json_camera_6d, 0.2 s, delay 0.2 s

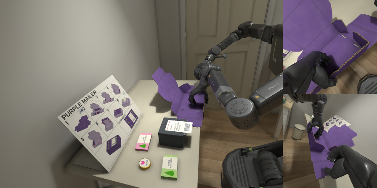R 444 -113 1162, -7 97 25, -85 7 -53, 26, tips 15 26 125, 21 67 125, 4 67 125, -12 68 122, -28 70 109. L 361 49 977, 35 87 35, 80 -9 -59, 54, tips 15 -12 124, 21 -81 125, 4 -80 125, -12 -75 122, -28 -77 109. Base. Camera 1382, -14 -88 -45
{"right": {"position": [0.444, -0.113, 1.162], "rotation": [0.525, 0.247, -0.814, -0.848, 0.071, -0.525], "gripper": 0.026, "thumb": [0.015, 0.026, 0.125], "index": [0.021, 0.067, 0.125], "middle": [0.004, 0.067, 0.125], "ring": [-0.012, 0.068, 0.122], "little": [-0.028, 0.070, 0.109]}, "left": {"position": [0.361, 0.049, 0.977], "rotation": [0.483, -0.491, 0.725, 0.801, -0.086, -0.592], "gripper": 0.054, "thumb": [0.015, -0.012, 0.124], "index": [0.021, -0.081, 0.125], "middle": [0.004, -0.080, 0.125], "ring": [-0.012, -0.075, 0.122], "little": [-0.028, -0.077, 0.109]}, "base": [0.000, 0.000, 0.000]}

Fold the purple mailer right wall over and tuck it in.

{"right": {"position": [0.465, -0.104, 1.176], "rotation": [0.736, 0.185, -0.651, -0.662, -0.007, -0.750], "gripper": 0.026, "thumb": [0.015, 0.027, 0.124], "index": [0.021, 0.067, 0.125], "middle": [0.004, 0.067, 0.125], "ring": [-0.012, 0.068, 0.122], "little": [-0.028, 0.070, 0.109]}, "left": {"position": [0.364, 0.055, 0.978], "rotation": [0.486, -0.486, 0.726, 0.793, -0.104, -0.600], "gripper": 0.052, "thumb": [0.015, -0.012, 0.124], "index": [0.021, -0.080, 0.125], "middle": [0.004, -0.080, 0.125], "ring": [-0.012, -0.075, 0.122], "little": [-0.028, -0.077, 0.109]}, "base": [0.000, 0.000, 0.000]}
